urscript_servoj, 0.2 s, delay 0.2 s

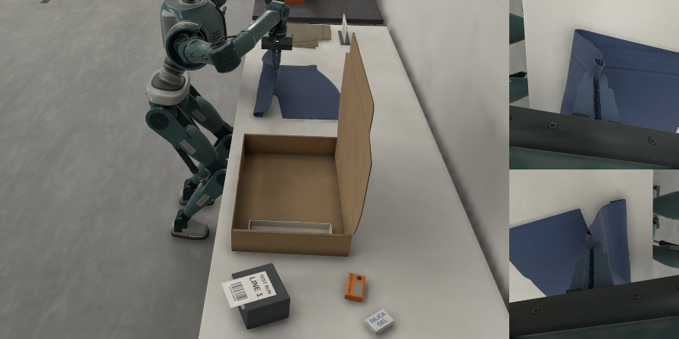R joints 118 57 -94 116 -68 101 -29, 374 -234 1016, 0 0 -100, -100 0 0, 3. L joints 116 52 -108 127 104 -83 161, 350 186 919, 1 0 -100, 100 0 1, 4. Torso joints 299. Base. Camera 388 -1894 1811, -4 79 -61, 100 6 1
servoj([2.0574, 0.9985, -1.6327, 2.0230, -1.1791, 1.7698, -0.5126]) # right
rq_move(249) # right
servoj([2.0296, 0.9154, -1.8899, 2.2234, 1.8152, -1.4436, 2.8156]) # left
rq_move(245) # left
set_torso([0.299])
set_base([0.000, 0.000, 0.0000])

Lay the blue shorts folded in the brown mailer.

servoj([1.9793, 0.8966, -1.6820, 1.8279, -1.2772, 1.7103, -0.6306]) # right
rq_move(255) # right
servoj([1.9800, 0.8692, -1.8990, 2.0929, 1.7845, -1.4299, 2.7332]) # left
rq_move(255) # left
